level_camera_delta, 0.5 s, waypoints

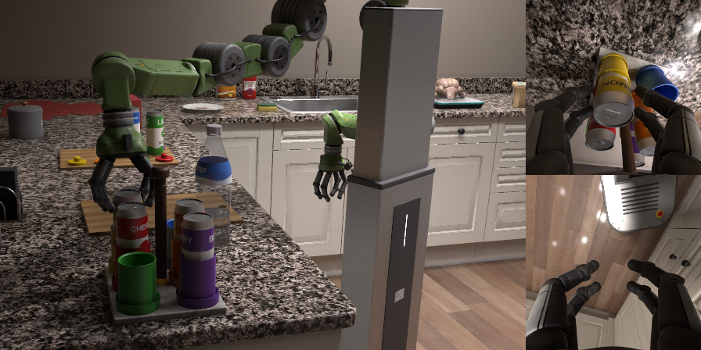R 254 662 2198, 0 100 1, -77 0 -63, 40, tips 18 -28 147, 18 28 146, -18 28 146, -18 -28 146. L -256 407 1259, 12 97 -19, 85 0 53, 60, tips 19 38 146, 18 -38 146, -18 -38 146, -18 39 146. Base. Camera 1471, 1 26 96, 100 -3 0

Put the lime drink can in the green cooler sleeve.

R500500500500500500501t500500500i500500500m500500500r500500500 L490370526498505499501t500499500i500500500m500499500r500500500 B500500500
